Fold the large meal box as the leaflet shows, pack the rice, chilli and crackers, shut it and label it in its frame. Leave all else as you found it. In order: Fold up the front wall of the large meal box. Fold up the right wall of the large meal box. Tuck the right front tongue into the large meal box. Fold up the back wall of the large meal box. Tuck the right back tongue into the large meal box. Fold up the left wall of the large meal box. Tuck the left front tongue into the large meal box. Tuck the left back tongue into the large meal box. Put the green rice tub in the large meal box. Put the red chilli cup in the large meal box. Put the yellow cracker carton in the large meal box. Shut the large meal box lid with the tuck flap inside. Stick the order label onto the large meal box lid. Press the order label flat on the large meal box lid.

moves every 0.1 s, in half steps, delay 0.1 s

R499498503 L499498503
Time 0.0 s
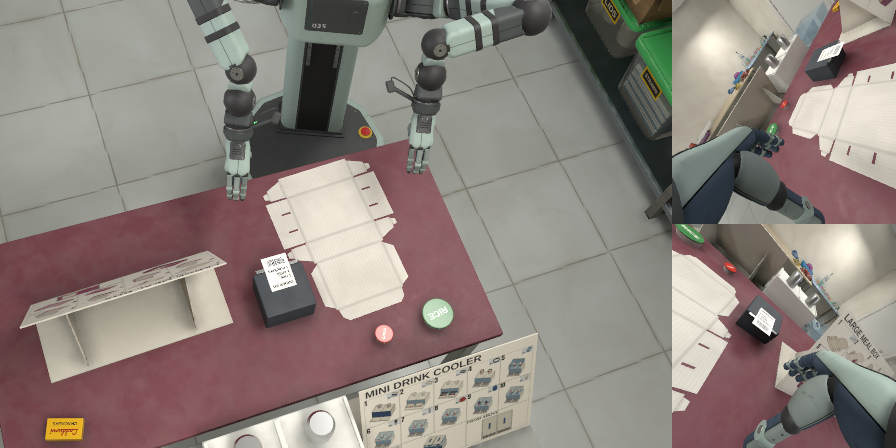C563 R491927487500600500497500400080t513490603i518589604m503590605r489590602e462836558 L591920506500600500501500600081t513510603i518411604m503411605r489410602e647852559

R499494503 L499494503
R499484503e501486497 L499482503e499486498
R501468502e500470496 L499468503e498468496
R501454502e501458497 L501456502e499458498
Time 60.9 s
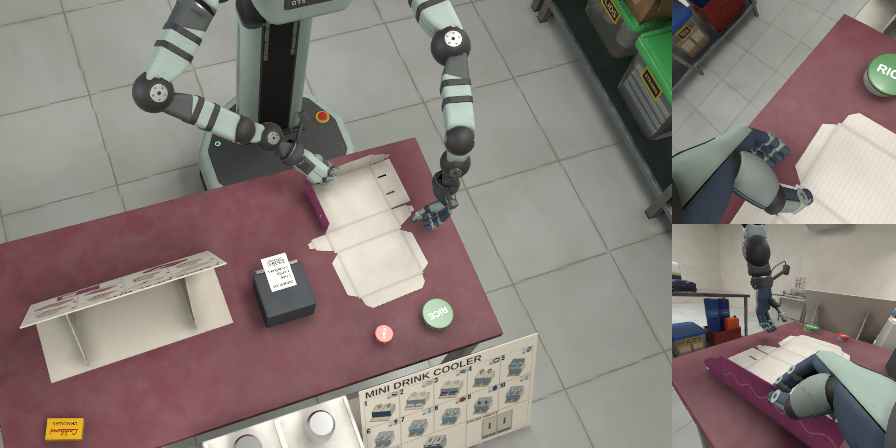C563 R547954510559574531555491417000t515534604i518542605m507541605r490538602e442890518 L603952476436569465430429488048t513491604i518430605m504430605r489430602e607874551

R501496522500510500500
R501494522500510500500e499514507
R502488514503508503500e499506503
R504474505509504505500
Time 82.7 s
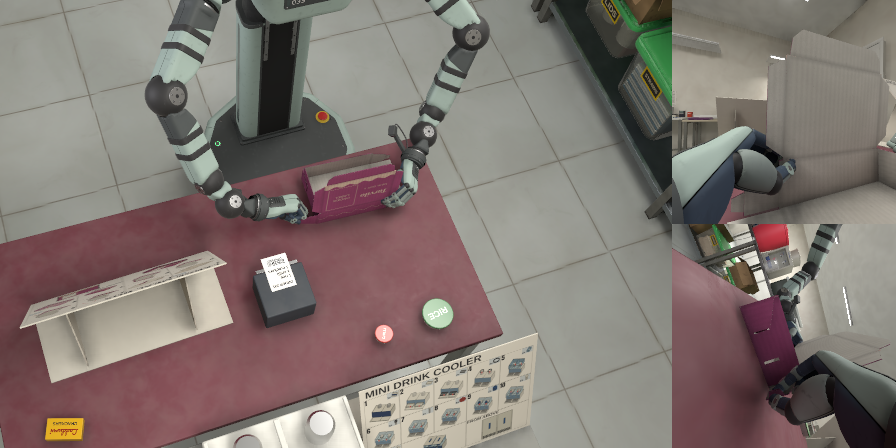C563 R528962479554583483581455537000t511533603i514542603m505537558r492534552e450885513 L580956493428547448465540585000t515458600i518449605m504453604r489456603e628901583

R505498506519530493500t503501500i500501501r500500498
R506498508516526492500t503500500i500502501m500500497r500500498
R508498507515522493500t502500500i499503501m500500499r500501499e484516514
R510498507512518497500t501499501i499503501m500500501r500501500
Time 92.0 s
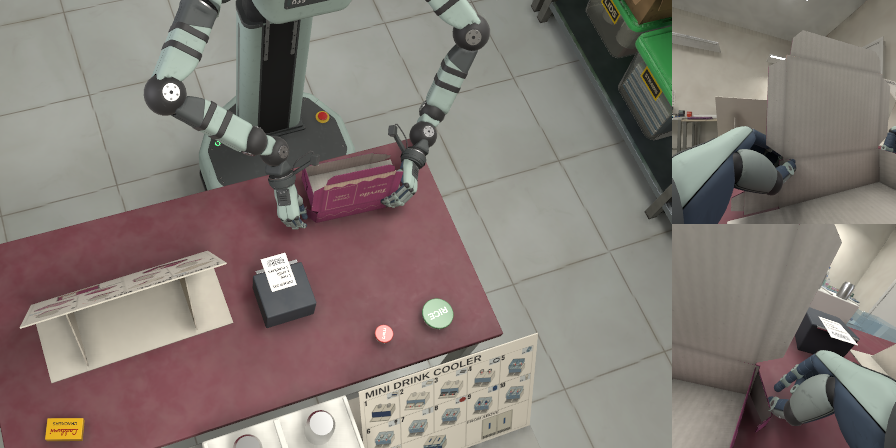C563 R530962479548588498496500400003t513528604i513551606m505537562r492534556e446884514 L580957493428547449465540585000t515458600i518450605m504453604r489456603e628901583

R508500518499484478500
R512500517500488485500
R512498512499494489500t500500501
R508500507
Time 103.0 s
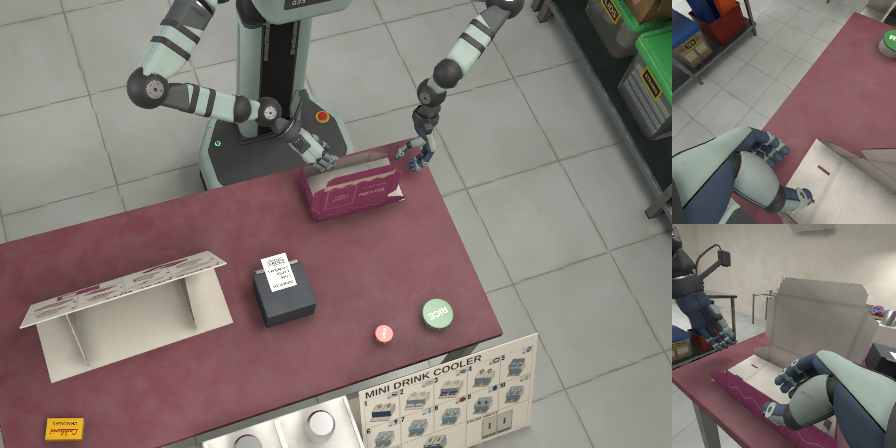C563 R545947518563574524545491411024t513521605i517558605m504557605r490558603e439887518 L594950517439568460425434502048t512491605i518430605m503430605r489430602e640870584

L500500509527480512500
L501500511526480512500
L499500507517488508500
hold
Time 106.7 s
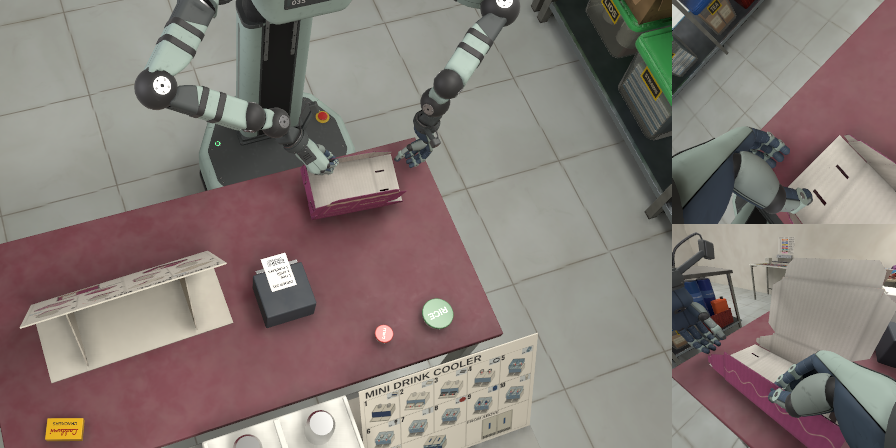C563 R546947513554574540544516412000t514536604i517545605m503542604r489540602e445879513 L594953519438570465433430477048t512491605i518430605m503430605r489430602e636870578

L457550478500508500500
L446540479
R498502501498500501500 L449512484498502501500
R498510510489500496500 L464494493496498500500
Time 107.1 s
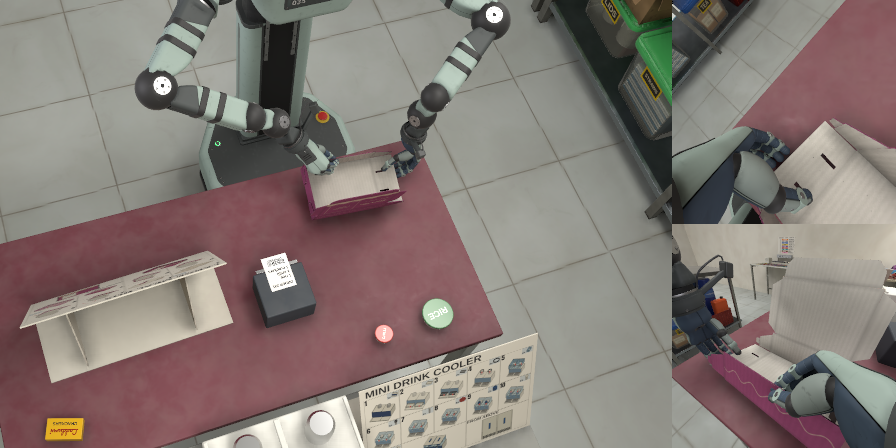C563 R546947513554574540544516412000t514536604i517545605m503542604r489540602e445879513 L586960515437570467432430479048t512491605i518430605m503430605r489430602e631874572

R496522520481500491500t503533479i499478488r502494497 L479488498495496498500
R493534523474500486500 L486478498493496494500
R492540521471500485500 L481468493491496491500
R491532513477502489500r501496498 L470466487491498489500
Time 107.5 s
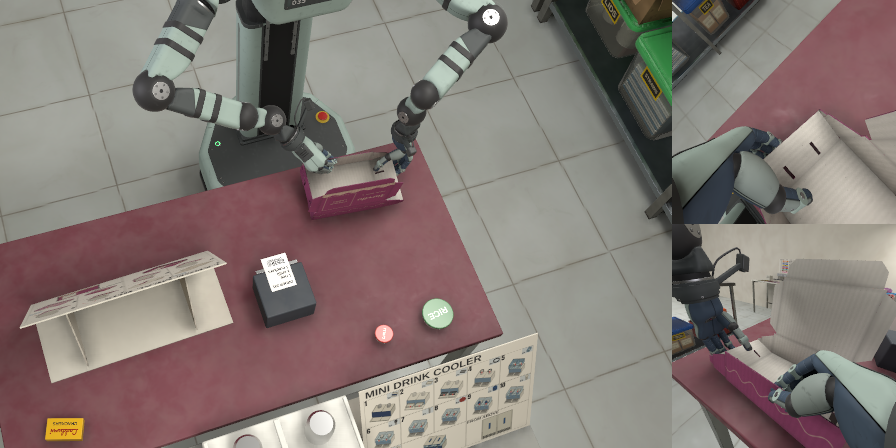C563 R546953516560575529545499411000t514536604i517545605m503542604r490539602e442885516 L581957514440571462431431481049t512491605i518429605m503430605r489430602e629874569

R494518507486502493500 L461468483490500487500
R497510503 L456480485494506483500i500502500
L454490486500514480500i500501500m500501500
L453500489505522478500e430482444
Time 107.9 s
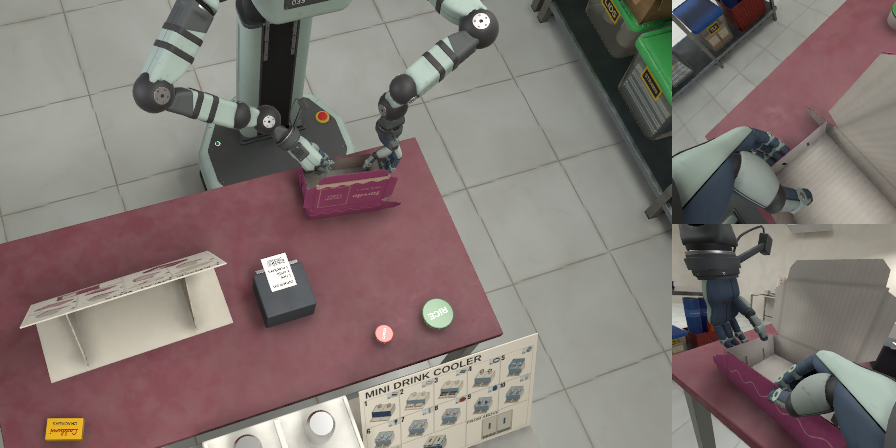C563 R545956517563574522544489411000t514536604i517545605m503542604r491539602e442892519 L573951510447575460423438486048t512491605i518430605m503429605r489429602e623870561

L454508490511526475500m500502500e416472442
R500504504498500501500 L454520490512526474500e406472444
Rt501533479m501491495 L456528491512524474500m500502499e401482453
L464536493511522475500e399498463
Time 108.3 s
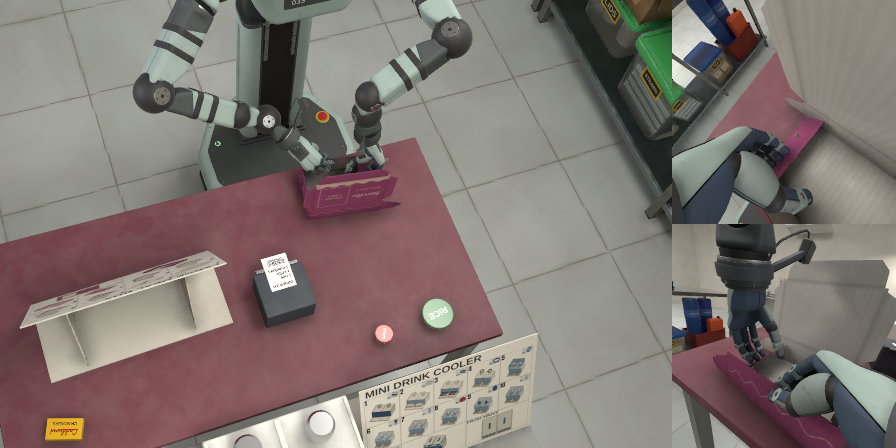C563 R545956517564574521544488411000t514536604i517545605m503542604r491539602e442893519 L563955508455586476411454498048t512491605i518431605m503430605r489429602e605865549

R500504504500498500500 L472540495509518476500
L484528499505510487500
L497506503501502497500
L511484506494492511500m501499501
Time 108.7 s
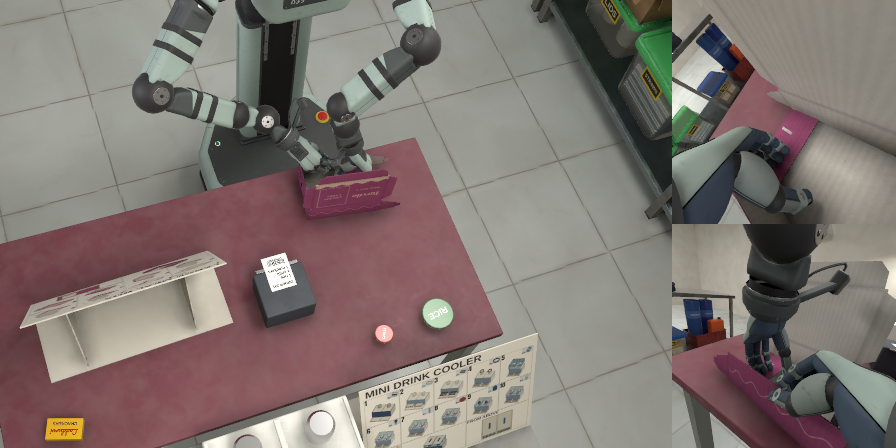C563 R544956517564574521544487411000t514536604i517545605m503542604r491539602e442893519 L558961507466593485406466506047t512491605i518431605m503432604r489430602e588866544

L528466509490484522500
L540458510488480526500m500499501
L540462510488478526500
L541464512489476525500
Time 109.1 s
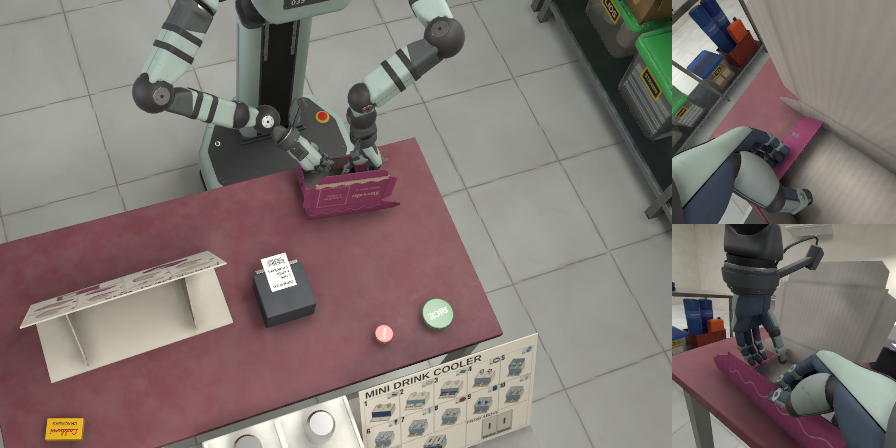C563 R545956517564574521544487411000t514536604i517545605m503542604r491539602e442893519 L564954508455586474412453498048t512491605i518431605m504431605r489430602e600862547

L543462513491476524500
L550452517493476523500
L552444518494478520500
L536462512495488513500
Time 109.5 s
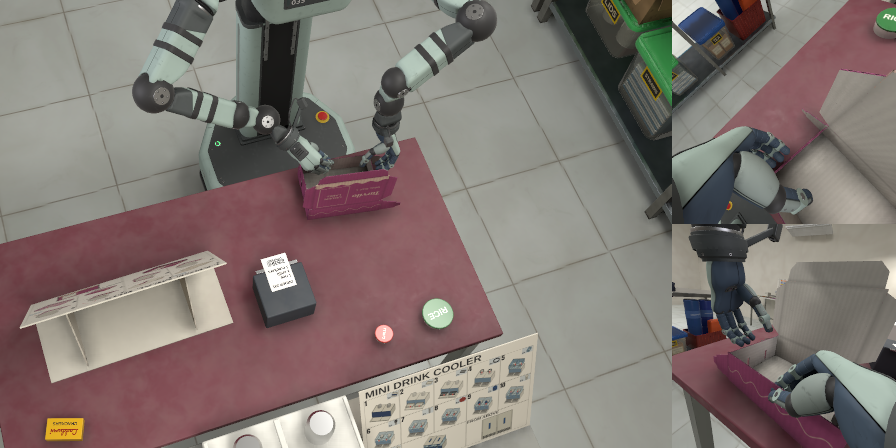C563 R545956517564574521544487411000t514536604i517545605m503542604r491539602e441893520 L573945510447575460423438486048t512491605i518431605m503430605r489430602e618858557

hold
hold
L498500501
hold
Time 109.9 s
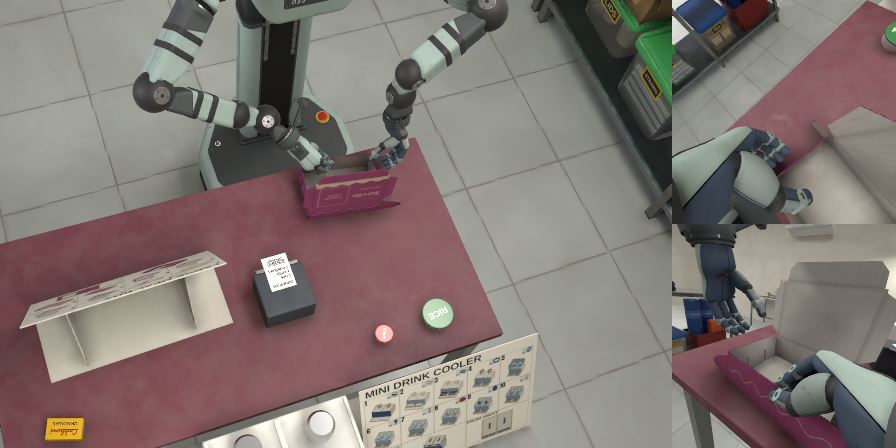C563 R545956517564574521544487411000t514536604i517545605m503542604r491539602e442893519 L576941511446572457426435485048t512491605i518431605m503430605r489430602e624856563

Rt500532479i499477487r500497498
Lt500502500i499497500m500504499r500501500
Lt500508501i498490501m500516491r500513496
Lt500515500i496485500m501527477r501531481
Lt501517498i496484498m502528466r502534465
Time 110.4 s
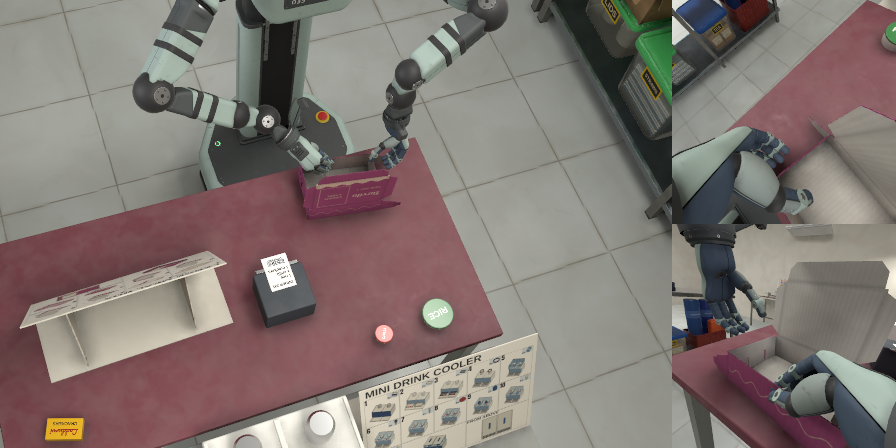C563 R545956517564574521544487411000t513536604i517545605m503542604r490539601e442893519 L577941511446572457426435485049t512493605i517427606m503435604r489432602e624856563

Lm501518467r502523459
hold
hold
Lt500501500m500500496r500500495
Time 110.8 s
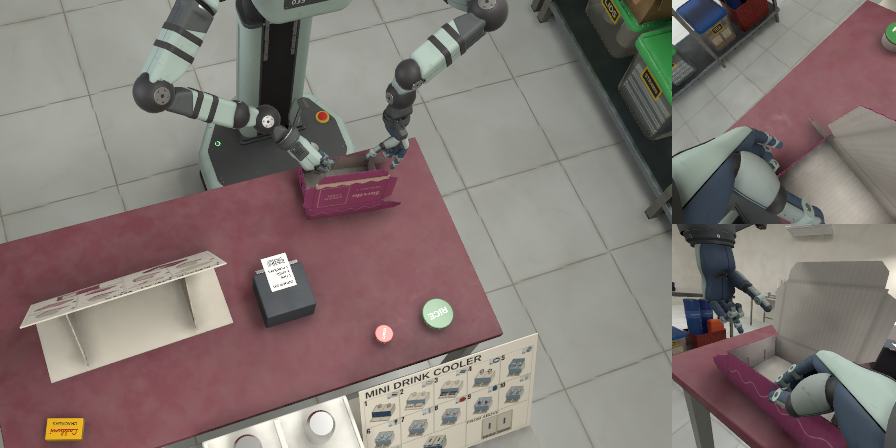C563 R545956517564574521544487411000t513536604i517545605m503542604r490539601e442893519 L577941511446572457426435485059t513510603i513412604m505464565r491466558e624856563

Lr500500498
hold
Rt499532479r500498499
hold
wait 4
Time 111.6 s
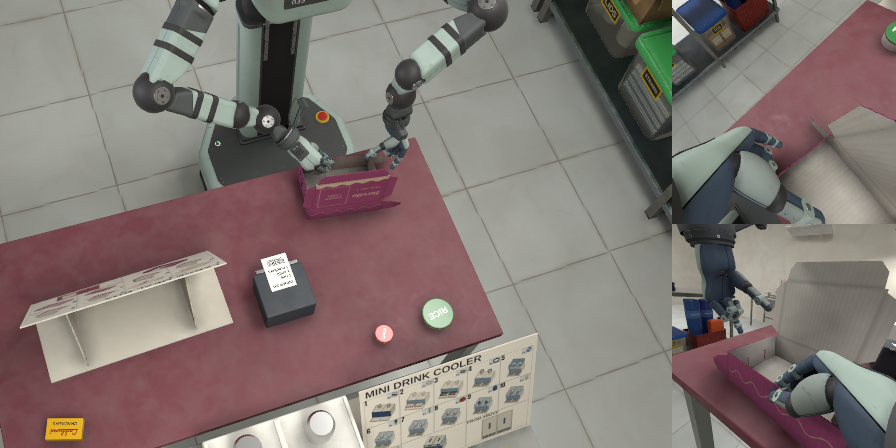C563 R545956517564574521544487411000t513536604i517545605m503542604r490539601e442893519 L577941511446572457426435485060t513510603i513411604m505463562r491466555e624856563

hold
hold
hold
hold
hold
hold
hold
hold
hold
hold
hold
Rt499532480i498476486
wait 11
Rt498532479
hold
hold
hold
hold
hold
hold
hold
hold
hold
hold
Rt498532480i498475485r500499500
hold
hold
Rr501498499
hold
hold
hold
R499504503501496502500 L501500506495514494500t500492501i500509501
R499504503501492502500 L502504510489528490500t500489501i500513501
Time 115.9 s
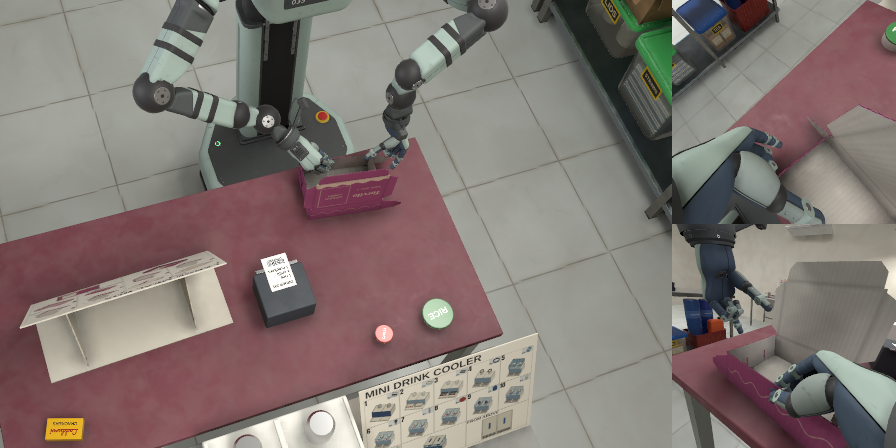C563 R545956517564574521544487411000t513536604i517545605m503542604r490539602e442893519 L577941511446572457425435486060t513510603i513411604m505463562r491466555e624856563

R501504502500490500500 L504504509485532487500t500486501i500514501
R501504502500490500500 L502504510485534487500t500488500i500512500e511508510
R501504502501490502500 L502504510487534486500t499488500i499511501e516512517
R501504502501490502500 L503506512488534488500t500488500i500512500e516508517
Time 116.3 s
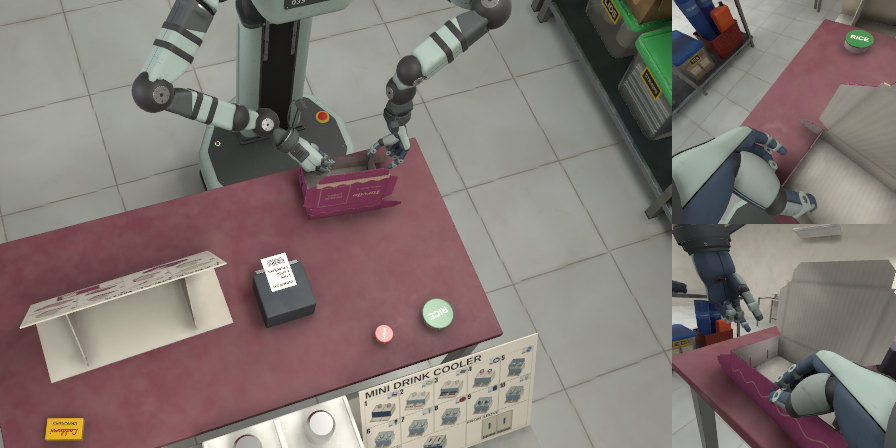C563 R545956517562574525550487414000t513536604i517545605m503541604r490538601e441891519 L577943513443574464419443512037t513495604i513428605m505463562r491466555e626856565

L503504512486532489500t500488500i500512500e516506517
L503504512485532487500t500490500i500505500
R499504503 L503504512487534486500t500493500i500504500
L502506510488534488500t500498500i500503500
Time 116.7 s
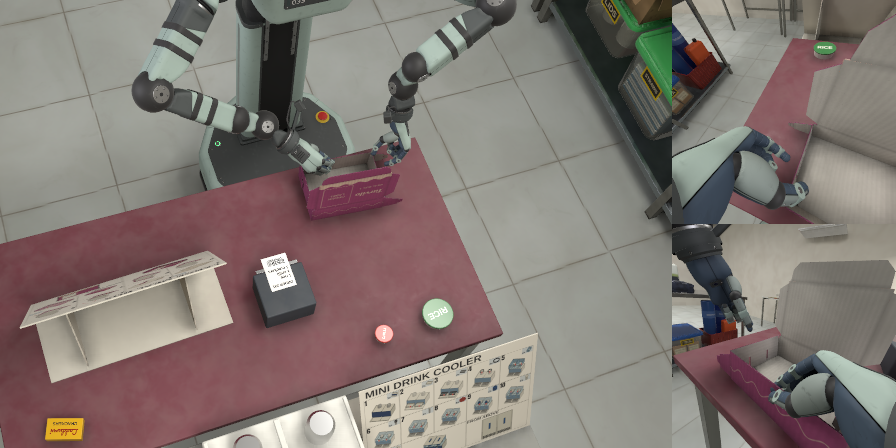C563 R545956517561574527552487416000t513536604i517545605m503541604r490538601e441890518 L578944515442576471420453537018t513482604i513439605m505463562r491466555e630858569

L501504511486534489500t500501500i500501500
L501504513485534487500t501492498i501509498m500500499r500500499
L503504512485534487500t500499500i500501500m500500501r501500500
L502504510486534489500t500495499i500505499m501500500r501500500
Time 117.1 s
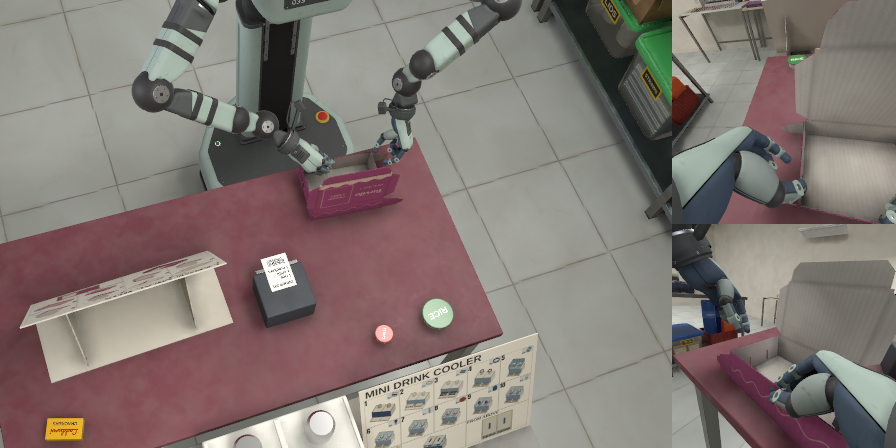C563 R545956517561574527552487416000t513536604i517545605m503541604r490538601e441890518 L578945518443580478429466561012t513478604i513444605m505463562r491466555e634859574

L501504511486534489500t501489497i501511497m500500498r500500498
Rt497533479i499475484m501492496 L501504511485534487500t499502501i499498501m500499500r499500500
L501504511487534486500i499495501m500500501
L502504510487534486500
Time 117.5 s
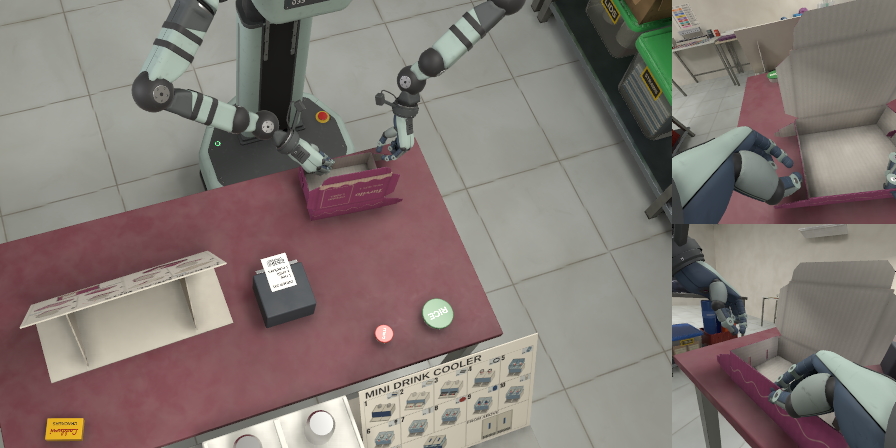C563 R545956517561574527552487416000t513536604i517545605m502541604r490538601e441890518 L579947520446583484444479580005t513474603i513448604m505463561r491466554e638861580

Rm503490494r499500500 L501504511485534487500r500500501
L501504511485534487500t500501500
L501504511485534487500
Rm502491495r501499500 L501504511488534488500
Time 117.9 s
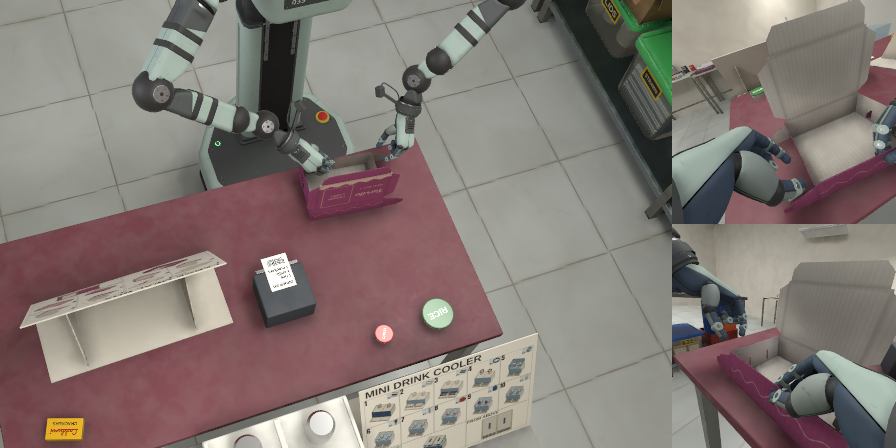C563 R545956517561574527553487416000t512536604i517545605m502541604r489538601e441890518 L579948522452587489468494595014t512479605i513442605m506463563r491466555e641864586

L501504511488534488500e510510522
Rm501492496 L501504511485534487500e508514523
Ri499475485m500495498r500499500 L501504513485534487500e505508515
L501504511485534487500
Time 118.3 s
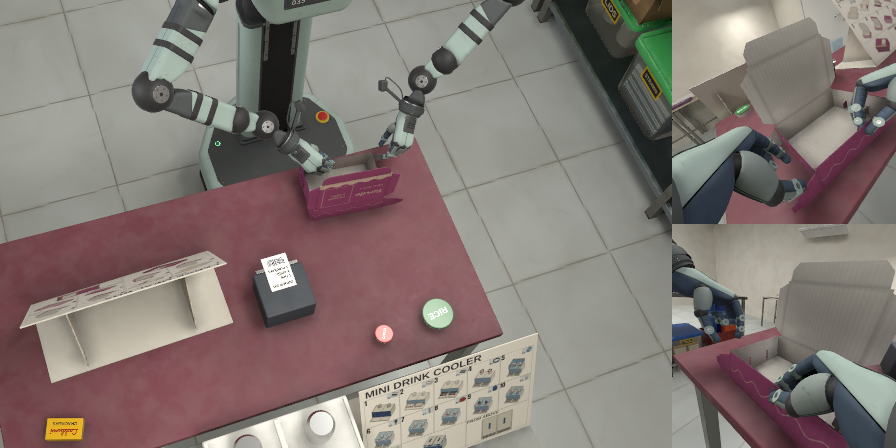C563 R545956517561574527553488416000t513535604i517545605m503541605r490538602e441890518 L580949524457590492490504599014t512479605i513442605m506463563r491466555e643866590

Rm502491495 L501504511485534487500
Rm500493496r499500500 L501504511488532488500
L501504511488532488500
Rm502491494r500501500 L501504511485534487500
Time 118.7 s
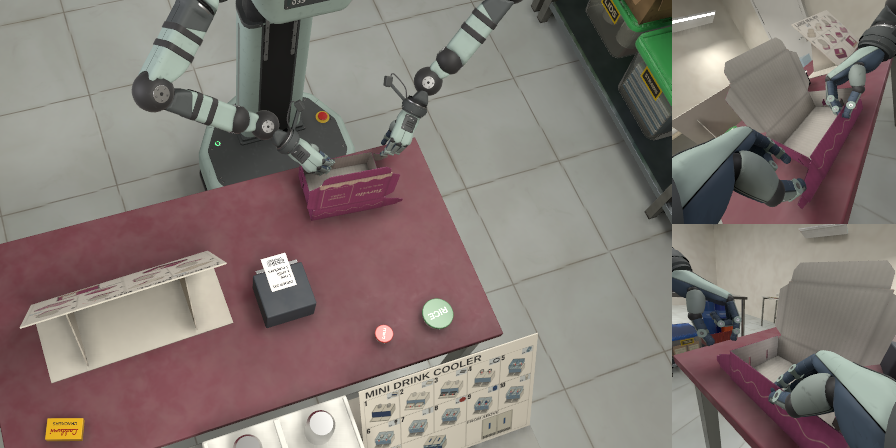C563 R545956517561574527553488416000t512536604i517545605m502541605r489538602e441890518 L580950527465593493519515597014t512479605i513442605m506463563r491466555e643865592

L501504511485534487500
Rm501492496r501497498 L501506511488530488500
Rm500495498r501496498 L500504509492520493500
hold
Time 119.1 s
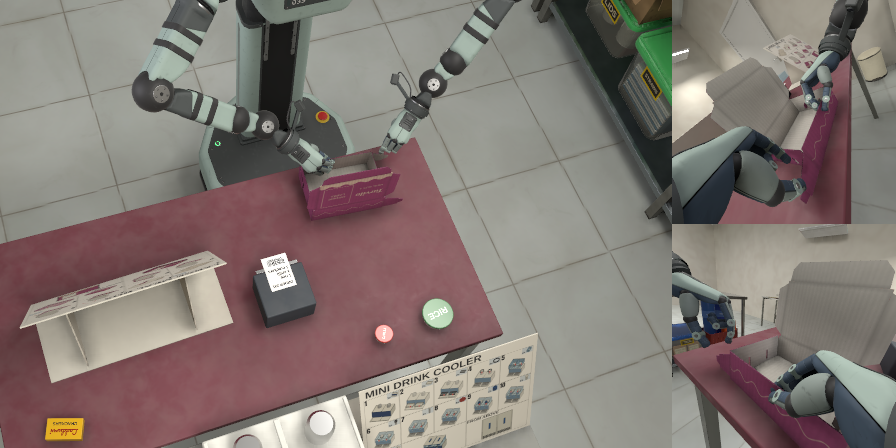C563 R545956517561574527552488416000t513536604i517545605m503541605r489538602e441890518 L581952528471595491539520590014t512479605i513442605m506463563r491466555e643865592

Rm501492495r501498499
Rm500494496
L500500500
Rm503490494r501497499 L505512496500504500500
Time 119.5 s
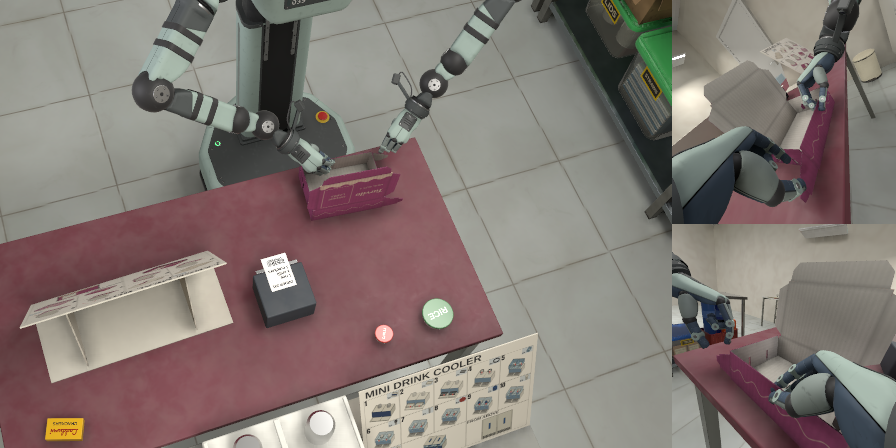C563 R545956517561574527553487416000t513536604i517545605m502541604r490538602e441890518 L581952529471595491541521589014t512479605i513442605m506463563r491466555e643865592

Rm502491495r501497498 L508524494500508500500
Rm501492496 L505532496500506500500
L502532499
Rm503491495 L498530501
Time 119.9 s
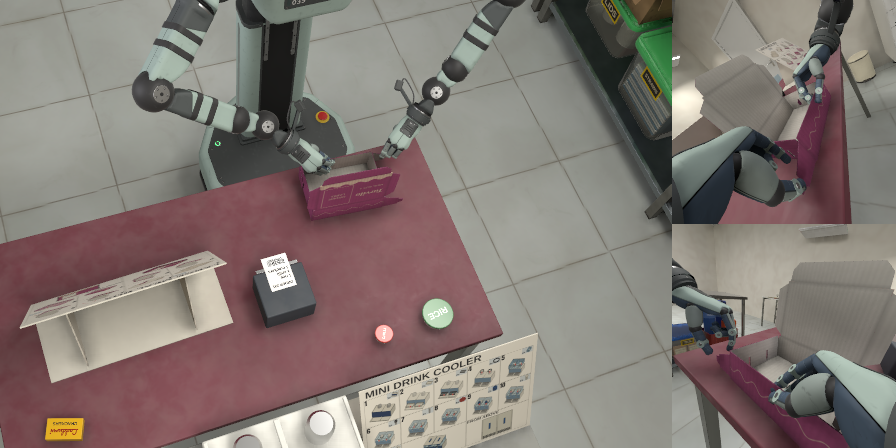C563 R545956517561574527553488416000t513536604i517545605m502541604r490537601e441890518 L582957528471595492544521587014t512479605i513442605m506463563r491466555e642867590

L499528503500502500500t500497500i500501500
L499518503497506499500t500494500i500504500
L501506502495510498500
L503498501495512498500t500495500i500504500
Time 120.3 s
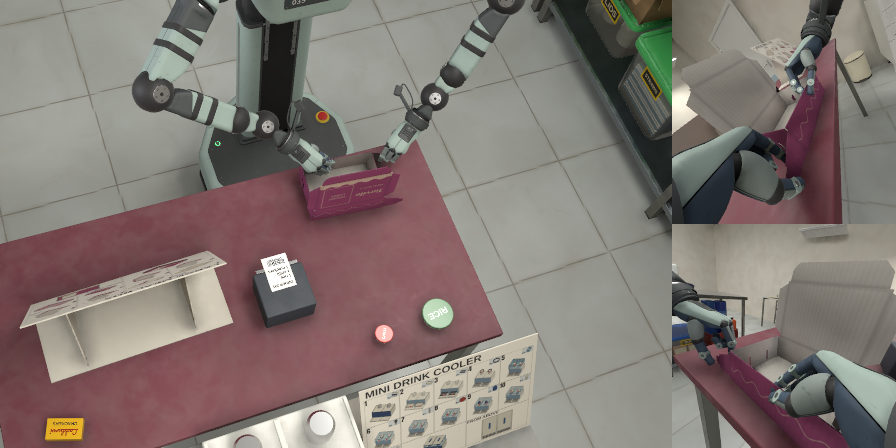C563 R545956517561574527553487416000t513535604i517545605m502541604r490537601e441890518 L582962528471595492547521586010t512476605i513444605m506463563r491466555e641871588

L501498502496514500500i500504500
L501500502496518500500i500501500
L500500500495520498500t501491497i501508498m500500499r500500499
L500498500492526497500t500499500i500501500r501500500e496500491
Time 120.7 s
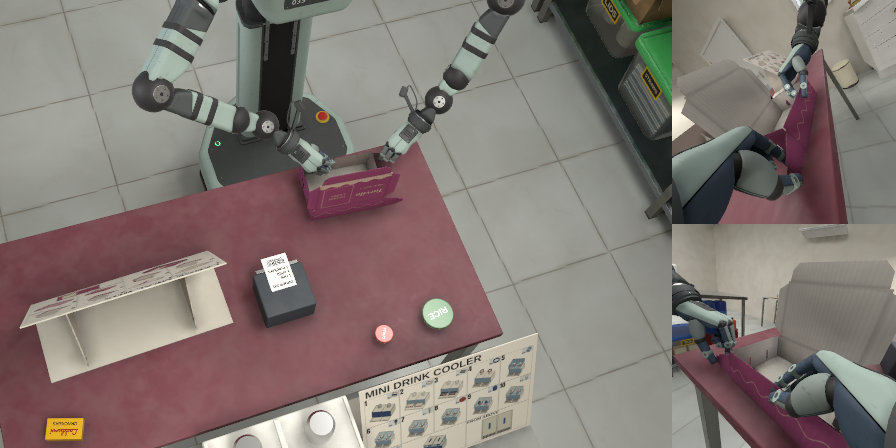C563 R545956517561574527553487416000t513535604i517545605m502541604r490537601e441890518 L583962528470595492557524579004t512472605i513447605m506463563r491466555e641870587

L502498499489534496500t500497499i500503499
L502500499488536497500t500493498i501507498m500500498r500500498
L501500497489536496500t500493498i501507498m500500497
L499498498489536496500t500496499i501505499
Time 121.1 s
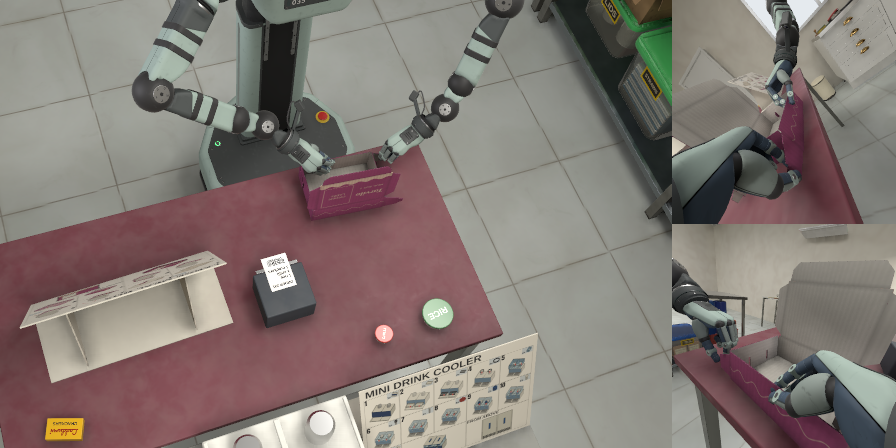C563 R545956517561574527553487416000t513535604i517545605m502541604r490537601e441890518 L583962527471595492575528560000t513467603i513451604m506463561r492466554e640870584

L499498498489534496500m500500497r500500498
Rt497533479r500498499 L497498499488534499500i500501500m500500497r500500498
L497498497488536499500t499500500i500499500r500500498
L497500497489536496500r500499498
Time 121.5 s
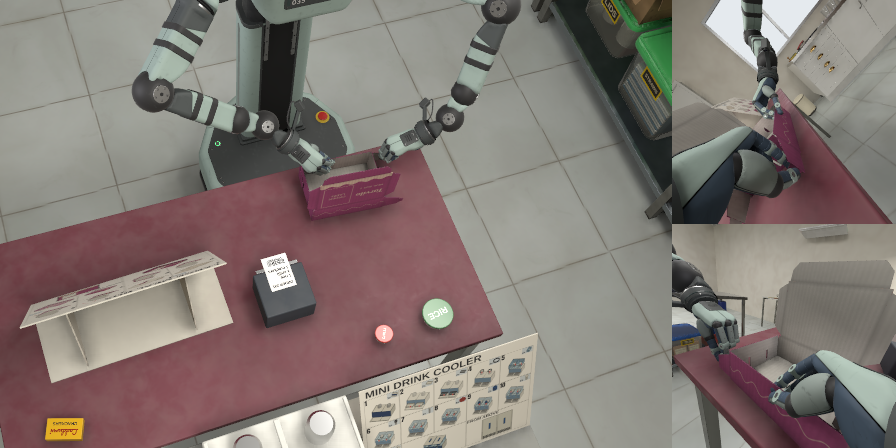C563 R545956517561574527553487416000t512535604i517545605m502541604r490538601e441890518 L583962526470595492588531536000t514466603i514453604m506463557r492466552e637869578

L494500496489534496500i500499500
L492500497492530497500
L492500497492526497500m500500501r500500501
L492498497495520498500t500501501i500499501
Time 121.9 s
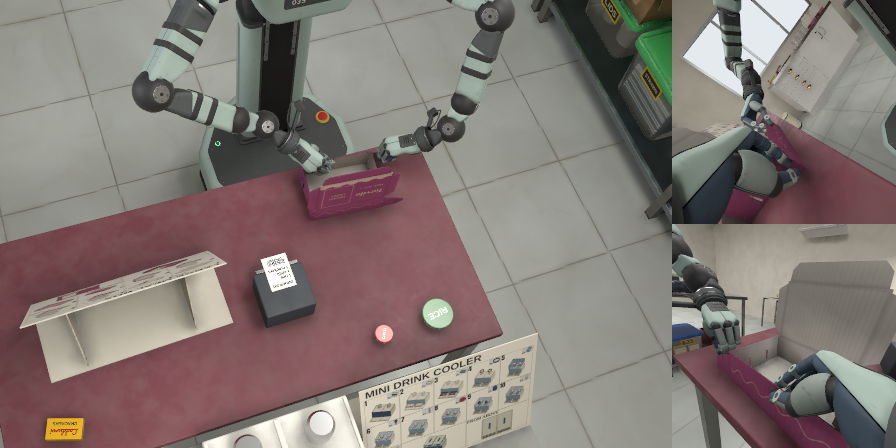C563 R545956517561574527553487416000t512535604i517545605m502541604r489538601e441890518 L582962525471595492595530511000t513466603i514453604m506463557r492465550e632868572

L492498497497512499500i500498501m500500502
L499498498500494500500t500503501i499497501r500501502
L505500502505478502500t500508500i499494500m500501503r500501503
L508500503508472503500t500511500i499492500m500501503r500501504
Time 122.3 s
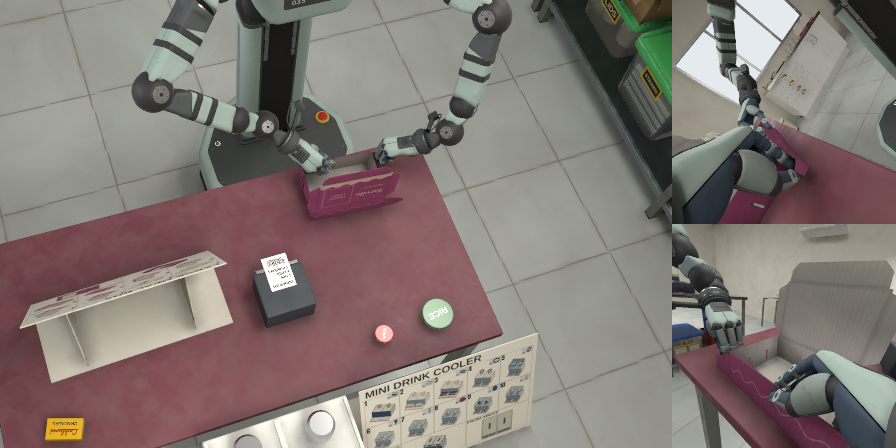C563 R545956517561574527553487416000t512535604i517545605m502541604r489538601e441890518 L581962525471595492595530509000t513468604i513451605m506463558r492466552e630868569

L508498503510472502500
L508498503510472502500m499500502
L508494503507474501500e520502530
L505472502503490501500m500499501
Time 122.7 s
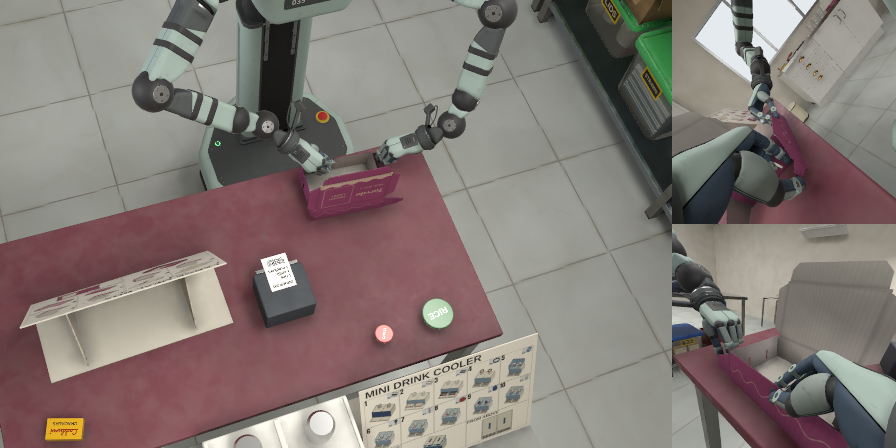C563 R545956517561574527553487416000t512535604i517545605m502541604r489538601e441890518 L583962525471595492590530530011t513478604i513444605m505464562r492467555e634868574

L500452500498504501500
L497462499497508499500e493462485
Le480470465
Le473478460
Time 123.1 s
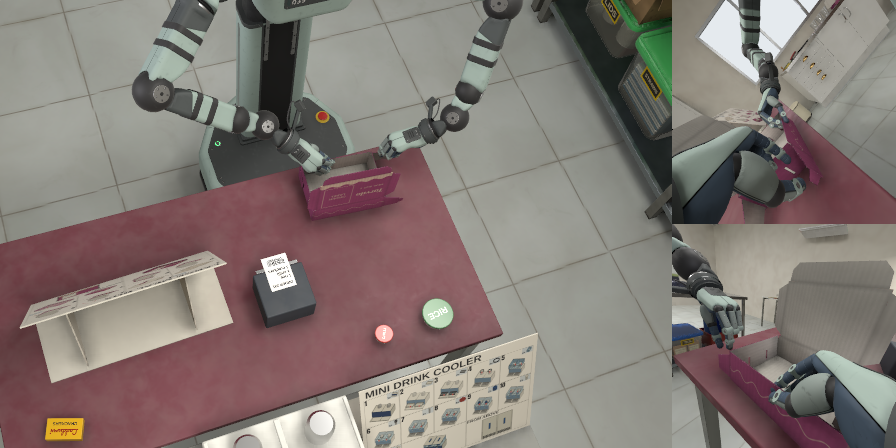C563 R545956517561574527553487416000t512535604i517545605m502541604r489538601e441890518 L583955525471595492591530530013t513479604i513443605m506464562r492466556e634861574

Le470484459
Le466484459
L501500502e464490459
L501500502500498500500e462494460
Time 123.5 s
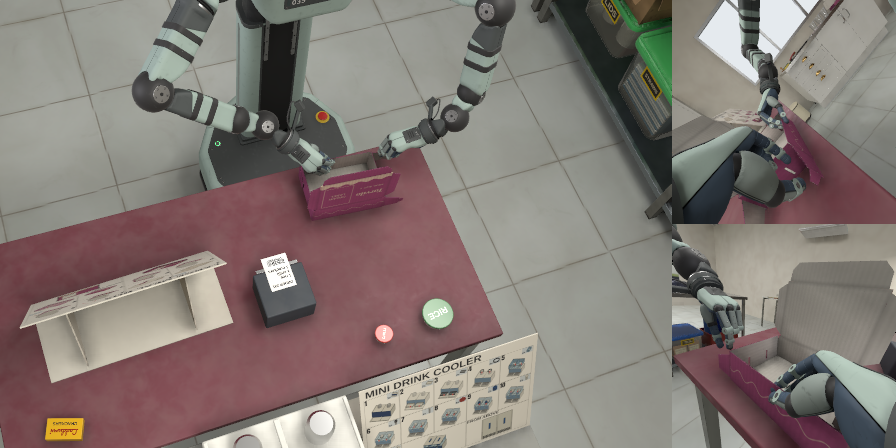C563 R545956517561574527553487416000t512535604i517545605m502541604r489538601e441890518 L583955525471595492591530529013t513479604i513443605m506464562r492466556e629858568

Le457496460
Le455504459
L501500502e454510462
Le455514465
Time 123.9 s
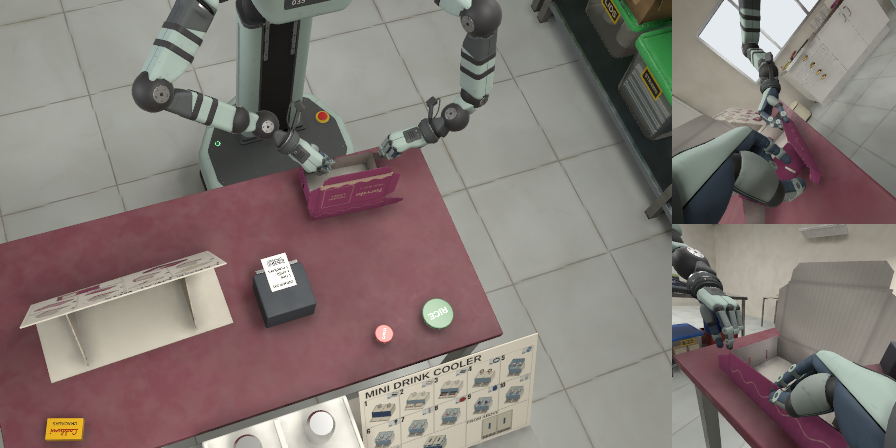C563 R545956517561574527553487416000t512536604i517545605m502541604r489538601e441890518 L584955525471595492591530530013t513479604i513443605m506464562r492466556e620857559

L499498503500498500500t500499500e457514469
L499492503503490501500t500496500i500503500e475502483
L498486505503482503500e497490499
L499488507504474505500t500496500e507486506
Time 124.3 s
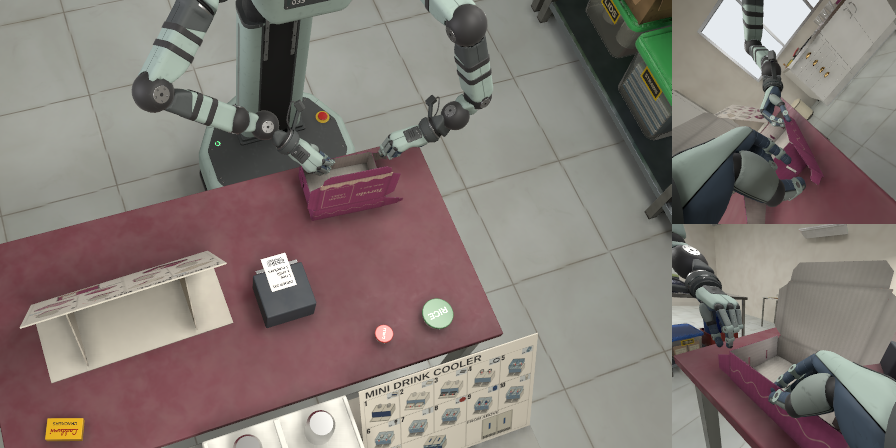C563 R545956517562574527553487416000t512536604i517545605m502541604r489538601e442890518 L583954525471595492589530535010t513477604i513444605m506464562r492466556e612858553

L501496506507468506500t500496500i500503500
L501500506509464505500i500503500
L499498507509464505500i500503500
L497498508507464506500t500497499i500503499
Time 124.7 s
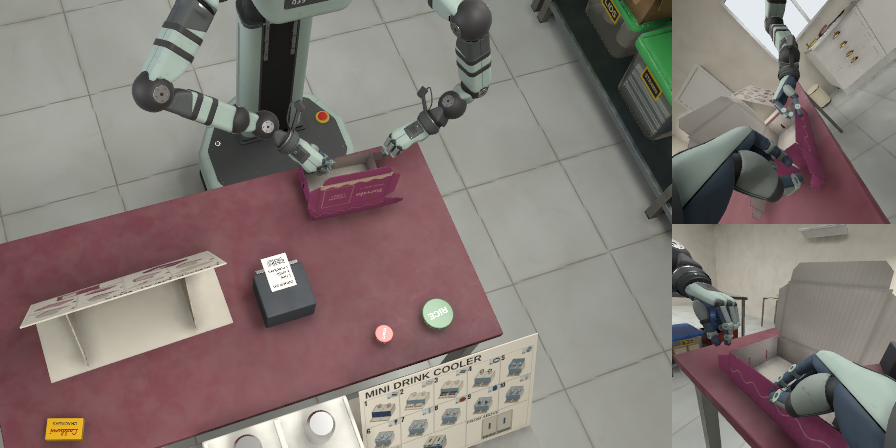C563 R545956517561574527553487416000t512535604i517545605m502541604r489538601e441890518 L584953526470595490576531557004t513473604i513448605m506464562r492466556e614855555

L499498507507464506500t501487496i502512496m500500498r500500498
L499498507507466506500t500500501i500501500m499500500r500499500
L499498507507466506500t501494498i501506498m500500499r500500499
L499500507509464505500t499506502i499494502m500500501r500500501
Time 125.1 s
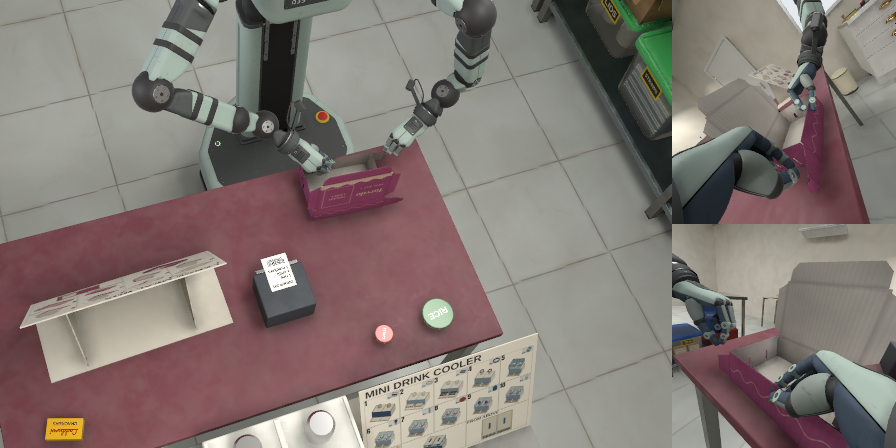C563 R545956517561574527553487416000t512535604i517545605m502541604r489538601e441890518 L583953527469594486557530576000t513467603i514454604m505463561r492466555e616853556

L499500507509464505500i499496502m500500501
L499498507507466506500
L499498507507466506500
L499498507507464506500
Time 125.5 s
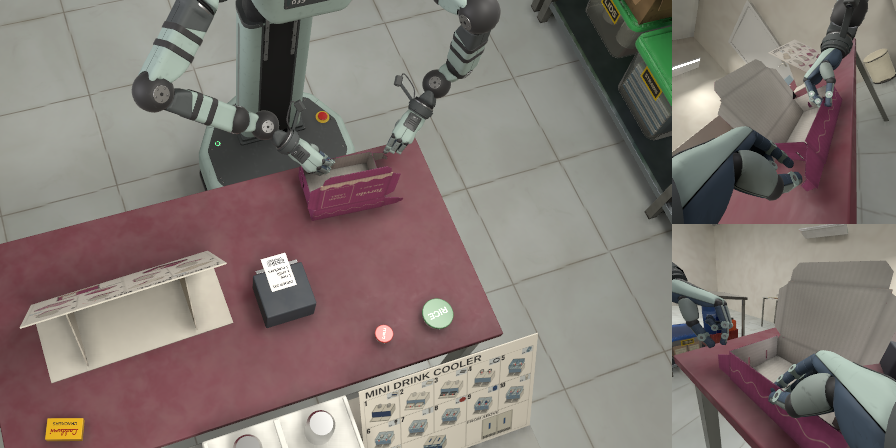C563 R545956517561574527553487416000t512535604i517545605m502541604r489538601e442890518 L583953528469594484534527590002t512471604i513449606m505463562r492466555e618853558

L499500507509464505500
Ri499474484m503490494r501499500 L499500507509466505500
L499498507507466506500
L499498507507464506500
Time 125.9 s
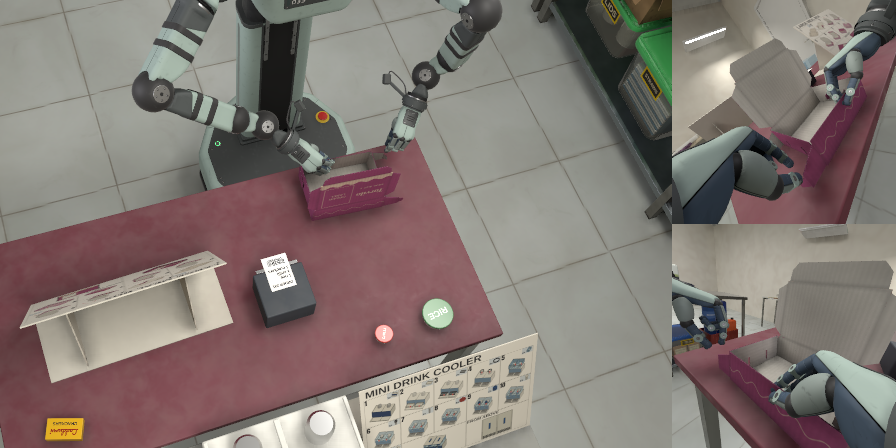C563 R545956517561574527553487416000t512535604i517545605m502541604r490538602e441890518 L583953529470593481508522597002t512471604i513449606m505464562r492466555e619853559

Rm502491495r500497499 L497500508509464505500
L497500508509466505500
Rm501492496 L499498507507466506500
Ri499475484m499496498r500501500 L499500507509464505500
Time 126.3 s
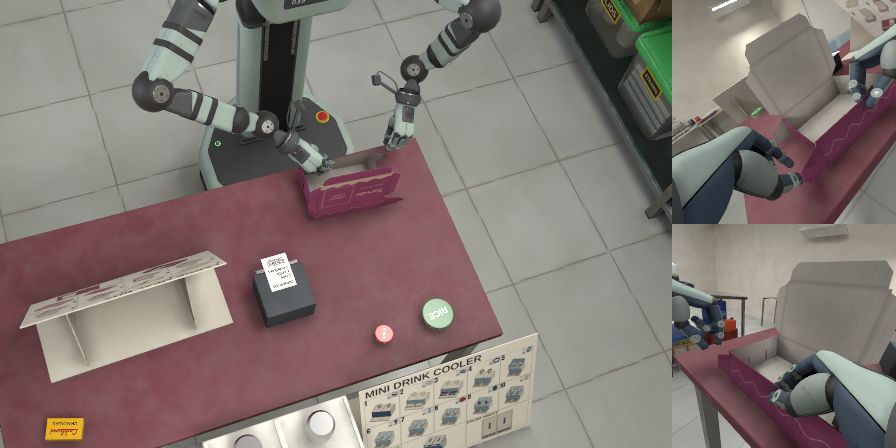C563 R545956517561574527553487416000t513535604i517544605m506542605r489537602e441890518 L583953530471593479480516597002t512471604i513449606m505464562r492466555e619853559

L499500507509464505500
Rt497533480m502491495 L497500508509468505500
Rm501492496r501499499 L498500510508470503500
Rr501497499 L498500510506472504500e494486501
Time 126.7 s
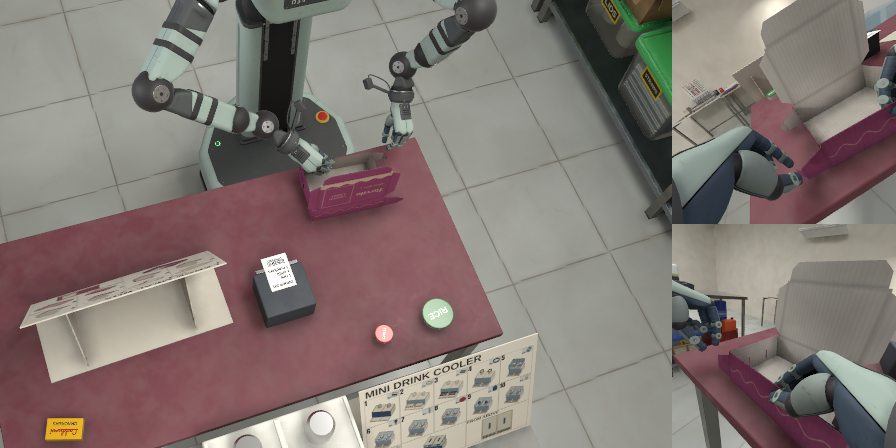C563 R545956517561574527553488416000t512535604i517544605m503541605r489539602e442890518 L582953532473594478456509589002t512471604i513449606m505464562r492466555e615849557

Rm502492495r501497498 L500500509506476504500e507498506
Rt497533479m501493496 L502500508506480504500e516518506
R499504503m500495497 L505500506505478502500e513534500
Rm498498500 L505500506505476502500e501544493
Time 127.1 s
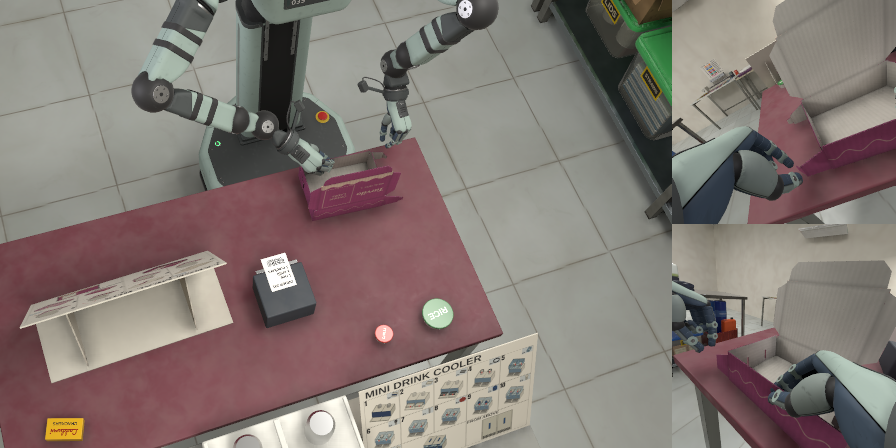C563 R545956517561574527553487416000t513535604i517544604m506542605r490537601e441890518 L582953533474594477441504581002t512471604i513449606m505464562r492466555e616849557

Rm499496498 L505500502505476502500e491544484
L503500503504480500500e483538482
Ri499475485m500494497r500498499
L503500501502496499500
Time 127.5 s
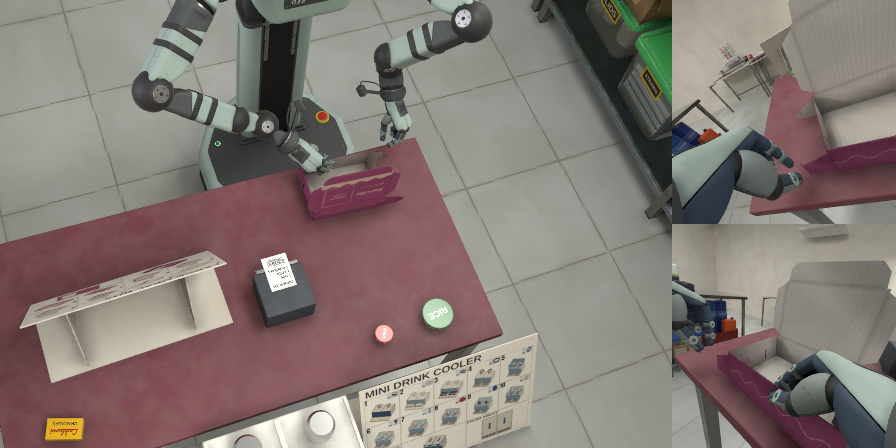C563 R545956517561574527553488416000t512535604i517544605m504542605r490538601e441890518 L582952533476594476429500571002t512471604i513449606m505464562r492466555e615857555

hold
L501498502
L497508503
L494528507498498501500
